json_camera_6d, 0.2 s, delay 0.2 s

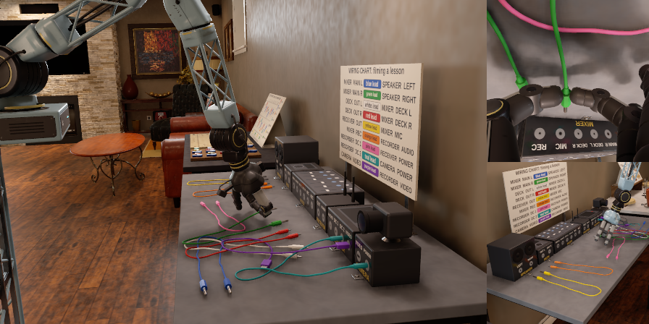R 55 154 1410, 35 81 47, -48 -28 83, 7, tips 0 -18 158, 30 99 175, 0 12 161, -30 100 175. Camera 469, -3 -98 -20
{"arm": {"position": [0.055, 0.154, 1.410], "rotation": [-0.806, 0.516, -0.290, -0.477, -0.276, 0.834], "gripper": 0.007, "thumb": [0.000, -0.018, 0.158], "index": [0.030, 0.099, 0.175], "middle": [0.000, 0.012, 0.161], "ring": [-0.030, 0.100, 0.175]}}

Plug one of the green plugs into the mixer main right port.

{"arm": {"position": [0.060, 0.117, 1.432], "rotation": [-0.822, 0.511, -0.252, -0.434, -0.275, 0.858], "gripper": 0.000, "thumb": [0.000, -0.010, 0.153], "index": [0.030, 0.098, 0.176], "middle": [0.000, -0.001, 0.152], "ring": [-0.030, 0.099, 0.175]}}
